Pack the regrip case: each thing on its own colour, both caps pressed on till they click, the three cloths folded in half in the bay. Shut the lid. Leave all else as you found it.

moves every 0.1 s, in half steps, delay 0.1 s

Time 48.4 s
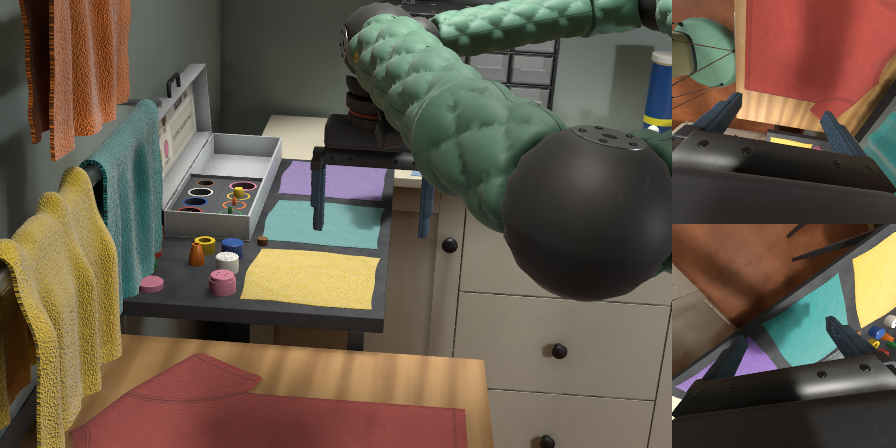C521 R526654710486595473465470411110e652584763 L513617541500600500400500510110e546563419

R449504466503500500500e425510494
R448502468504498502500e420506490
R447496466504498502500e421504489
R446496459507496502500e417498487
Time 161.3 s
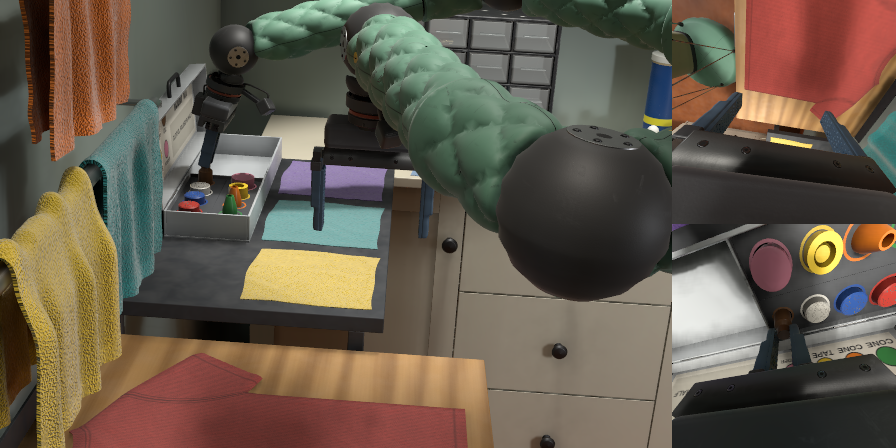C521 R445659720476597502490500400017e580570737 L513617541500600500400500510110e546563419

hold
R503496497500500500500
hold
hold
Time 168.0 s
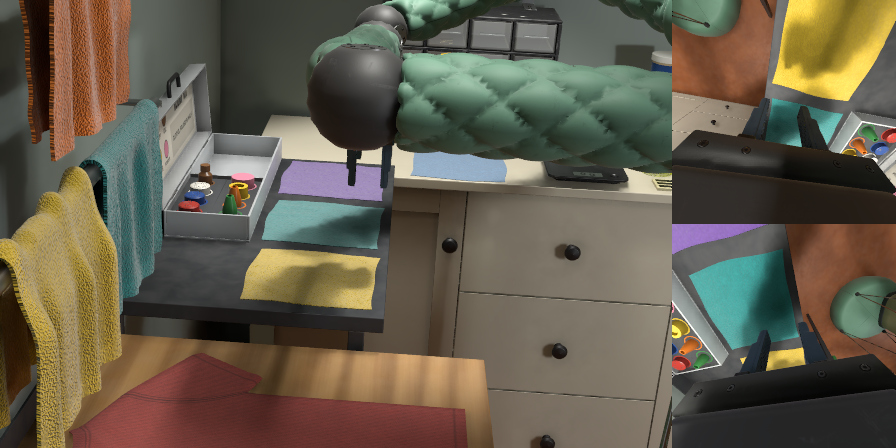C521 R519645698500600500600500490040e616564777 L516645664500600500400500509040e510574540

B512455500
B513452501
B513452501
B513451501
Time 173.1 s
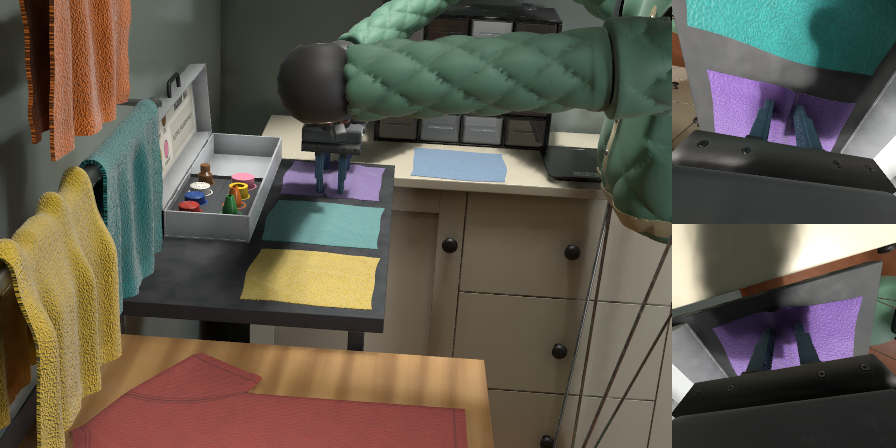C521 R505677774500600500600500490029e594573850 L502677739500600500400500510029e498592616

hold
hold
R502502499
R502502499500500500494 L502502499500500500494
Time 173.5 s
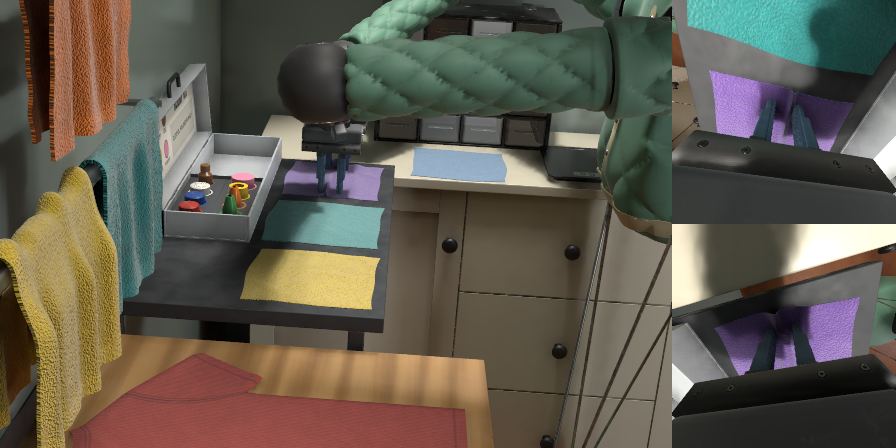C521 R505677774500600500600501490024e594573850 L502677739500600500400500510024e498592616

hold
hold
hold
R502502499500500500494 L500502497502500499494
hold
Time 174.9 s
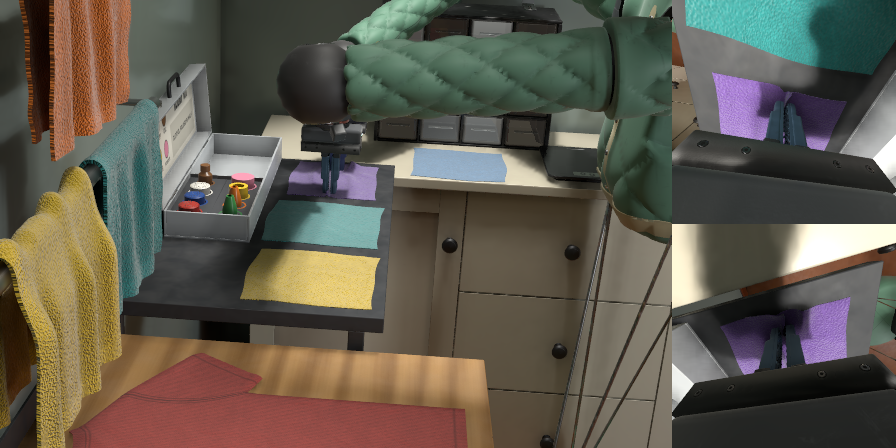C521 R505677774499600500600501490007e594573850 L502677739500600500400500510004e498592616

hold
R502502499500500500497 L503502497500500500497
L503502497500500500497
hold
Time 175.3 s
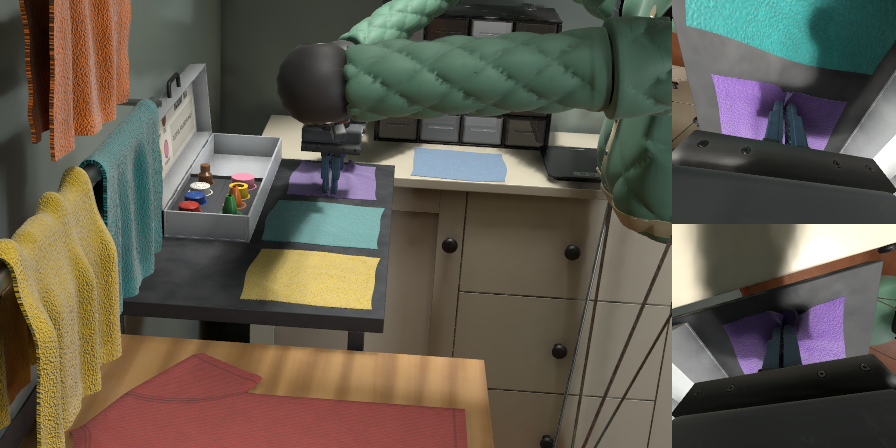C521 R505677774500600500600500490002e594573850 L502677739500600500400500510003e498592616

hold
R503502500502500499497
L503502497499498498504
hold
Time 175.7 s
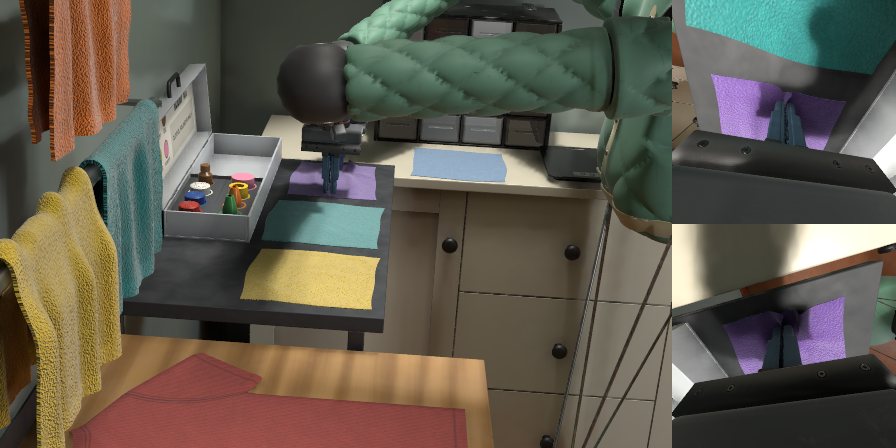C521 R505677774500600500600500491002e594573850 L502677739500600500400500510002e498592616

R503502500500500500504 L503502497500500500500
hold
hold
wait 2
R503496500 L503496497
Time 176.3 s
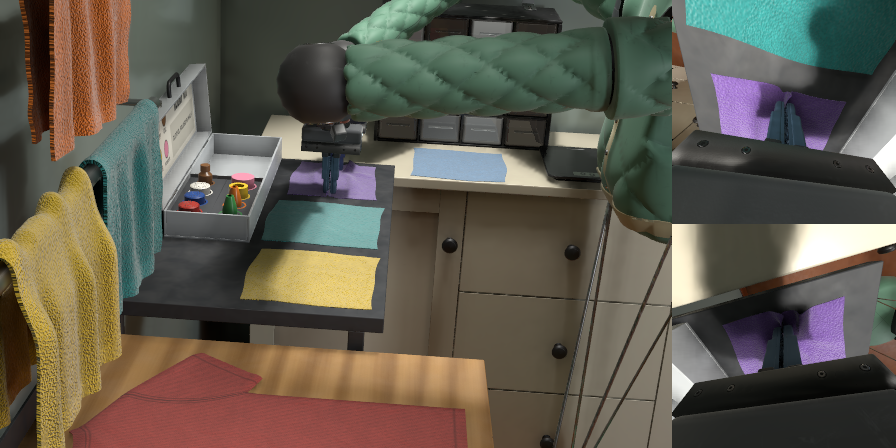C521 R505677774500600500600500491002e594573850 L502677739500600500400500510002e498592616

R503490500 L503490497
R502484499 L502484496
R503476497 L503478495
R503468497 L503468495
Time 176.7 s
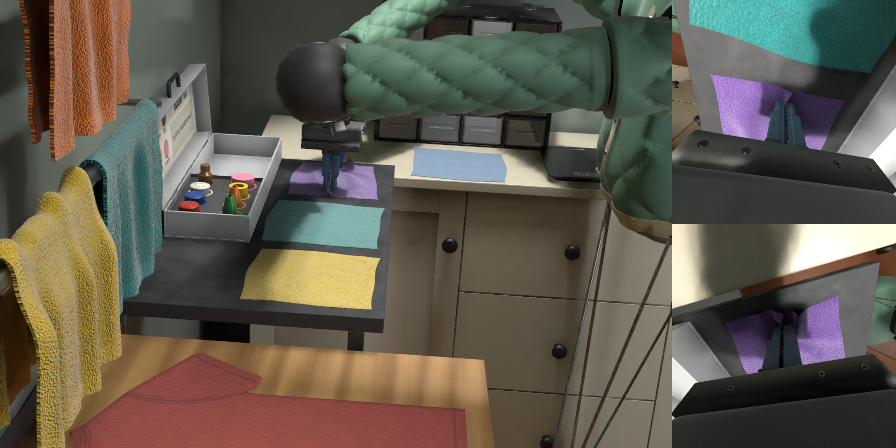C521 R505675774500600500600500491002e594572850 L502675740500600500400500510002e498591616

R503458500 L502458496
R503454500 L500454497
R502452499 L500454497
R502454499 L502454496e499480508
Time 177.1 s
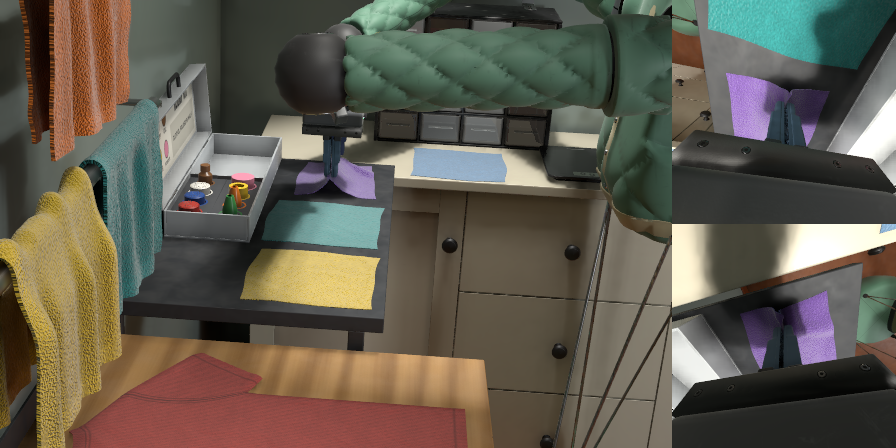C521 R506668774500600500600500491002e597571851 L502667739500600500400500510002e498588615

R502454499e499484498 L502454496e500480510
R502452499 L502454496e499478506
R502450499 L500454497
R502452499 L503454497
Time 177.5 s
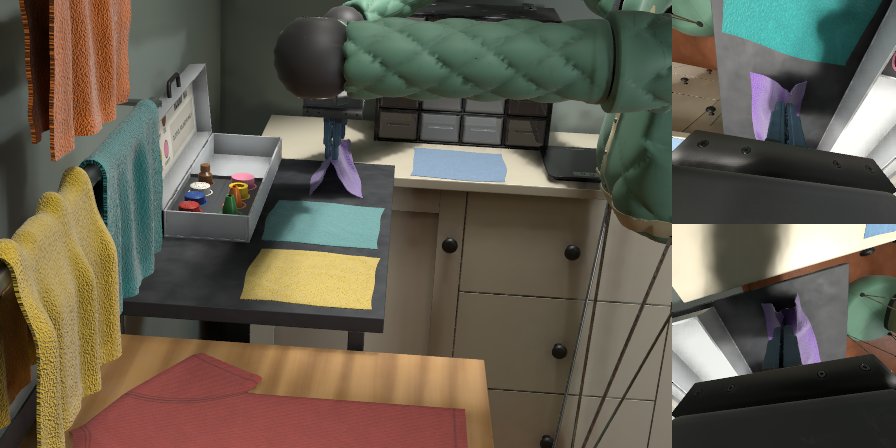C521 R505658774500600500600500491002e599568852 L502658739500600500400500510002e497581614

R502452499 L500454497
R499454498 L499454496
R497454497 L496456495
R496454495e488484494 L495456494
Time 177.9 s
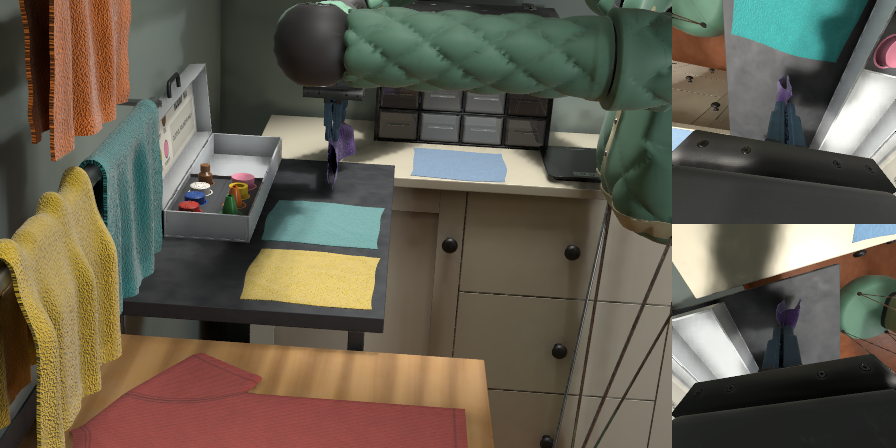C521 R505650774500600500600500491002e600566852 L502650739500600500400500510002e497578614

R496458495 L495458494
R497472497 L498472494
hold
R502496499
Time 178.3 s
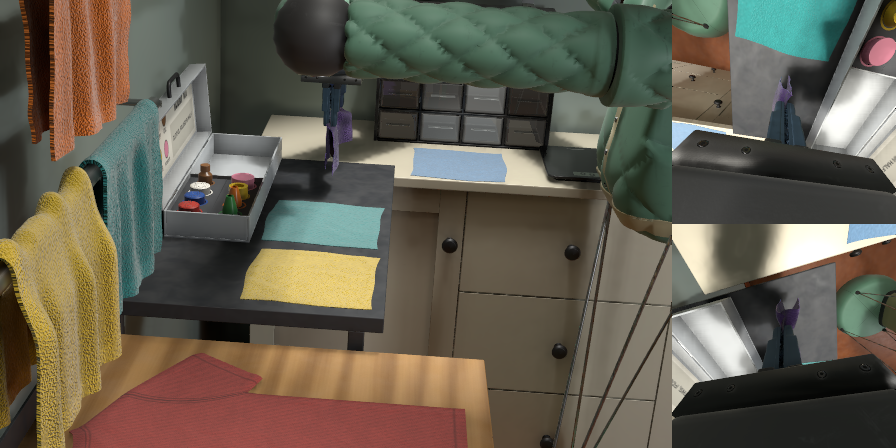C521 R504643773500600500600500491002e600564852 L501643739500600500400500510002e497574613

hold
L502496496
hold
hold
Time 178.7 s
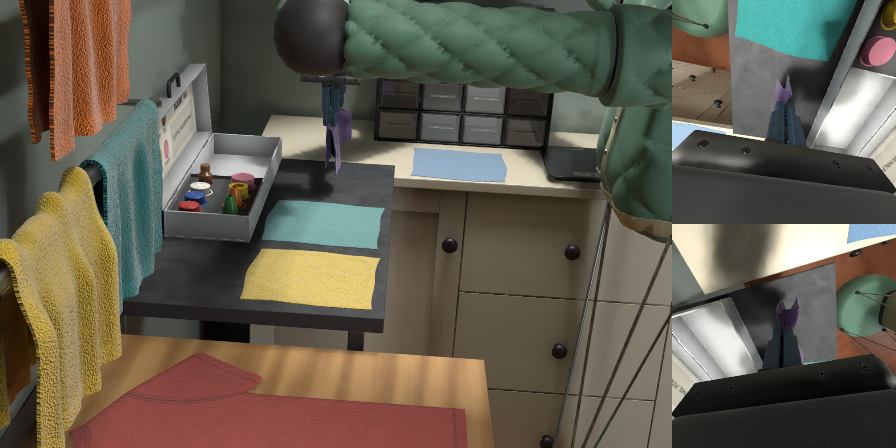C521 R504643774500600500600500491002e600564852 L501643739500600500400500510002e497574613

hold
hold
hold
hold
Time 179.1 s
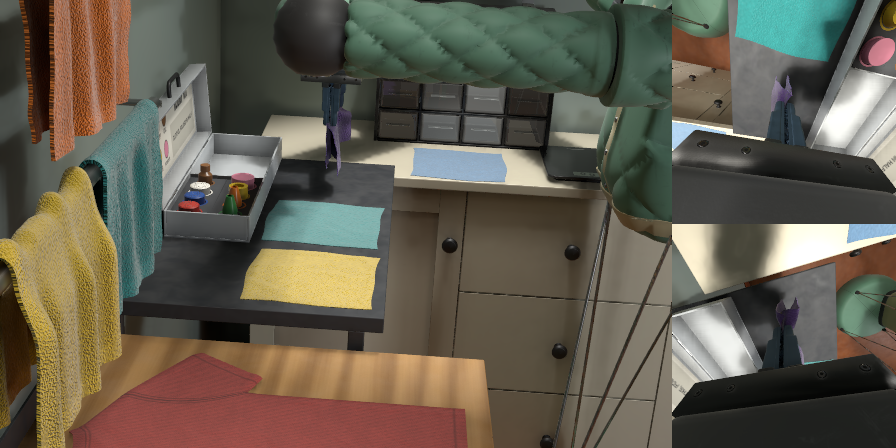C521 R504643773500600500600500491002e600564852 L501643739500600500400500510002e497574613

hold
hold
hold
hold
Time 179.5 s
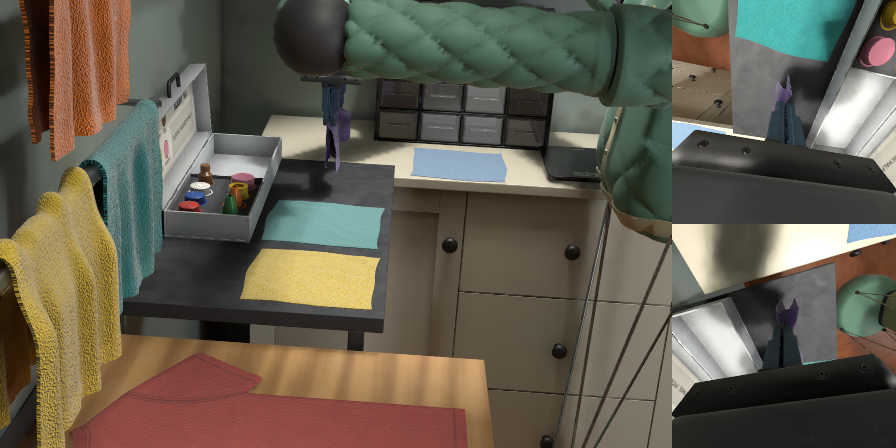C521 R504643773500600500600500491002e600564852 L501643739500600500400500510002e497574613

hold
hold
hold
hold
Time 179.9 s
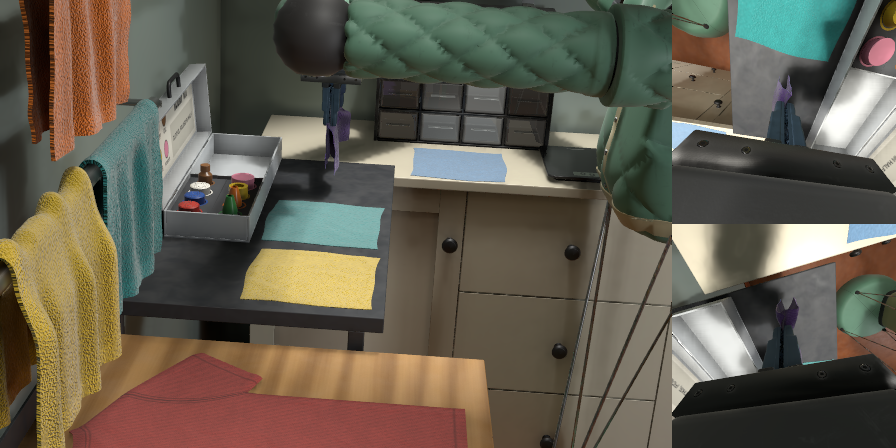C521 R504643773500600500600500491002e600564852 L501643739500600500400500510002e497574613

hold
hold
hold
hold
hold
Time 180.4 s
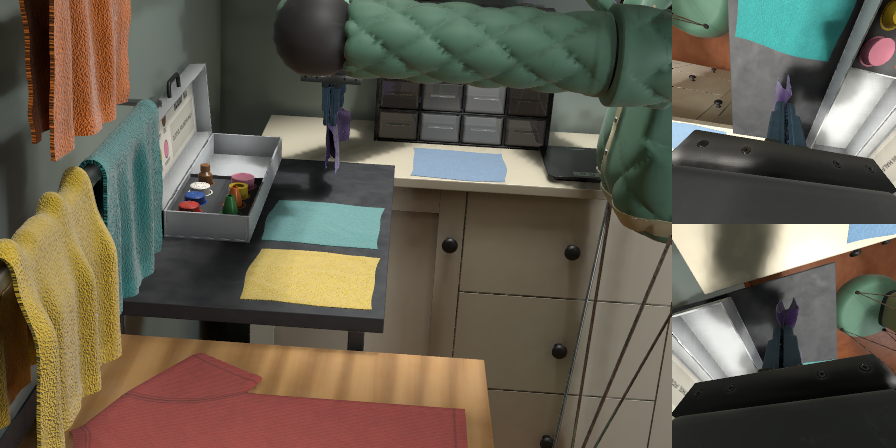C521 R504643773500600500600500491002e600564852 L501643739500600500400500510002e497574613

R502496499501500502500 L500496497
R492488496501500504500 L492490494500498503500
R479480494502498509500 L482480491501496507500
R472476492502496509500 L478476489500496510500
R471476493502496512500 L474476490500498510500
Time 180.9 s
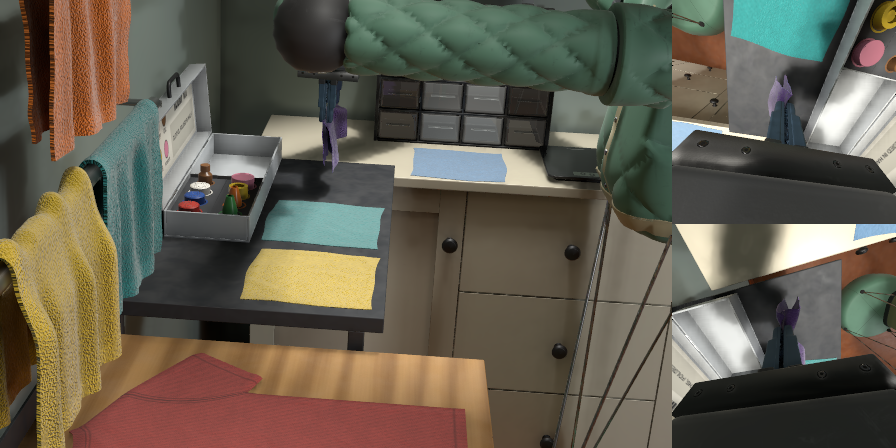C521 R501641773496600500600504492002e600563851 L498641738497600501400497508002e497572612

R456482497501498514500 L459484494501498514500e502484512
R440490502502500519500e470494488 L442492501501498520500e502486512
R431496504504500520500e466494487 L433496503501500523500e501488517
R430496506503500523500e467498488 L430496503502500522500e503492516
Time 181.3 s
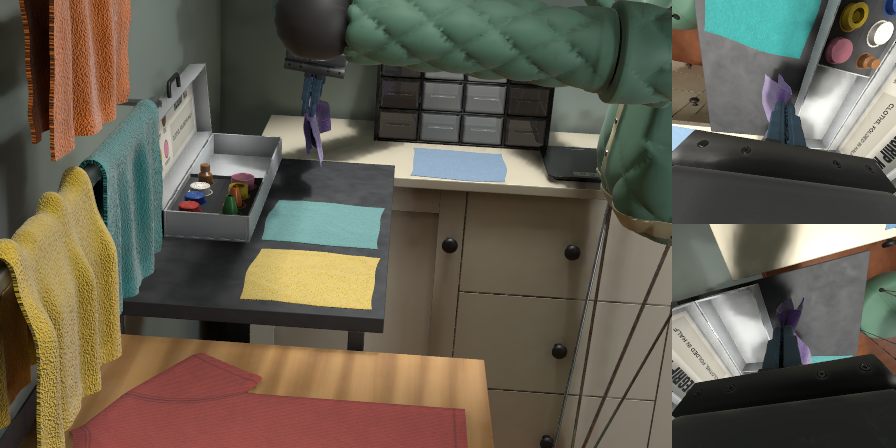C521 R491639772486599501599514493002e596562850 L489639738486599501401486506002e497568611

R430496506503500523500e467502488 L430496503502500522500e503494516
R431494504503500523500e467504488 L430496503501500523500e503496516
R430494506503500523500e466506487 L432496502502500524500e501500517
R430494506501500523500e466506487 L430496503502500524500e502500519
